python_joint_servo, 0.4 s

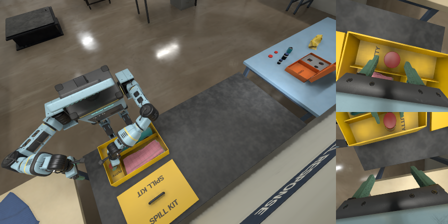R joints 120 59 -77 117 100 -103 -31, 436 -278 1018, -1 0 -100, 100 2 -1, 99. L joints 125 6 -107 92 101 -49 -8, 459 -118 901, 0 -42 -91, -100 0 0, 71. Torso joints 402. Base. Camera 909 141 1973, -48 23 -85, 52 86 -6
right.servo_j([2.099, 1.022, -1.345, 2.044, 1.738, -1.802, -0.540])
right.gripper.move(0.099)
left.servo_j([2.189, 0.112, -1.872, 1.613, 1.771, -0.854, -0.144])
left.gripper.move(0.071)
torso.move(0.402)
base.move(0.000, 0.000, 0.000)

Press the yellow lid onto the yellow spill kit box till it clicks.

right.servo_j([2.102, 1.022, -1.344, 2.044, 1.740, -1.804, -0.540])
left.servo_j([2.267, 0.181, -1.835, 1.674, 1.845, -0.903, -0.167])
torso.move(0.401)
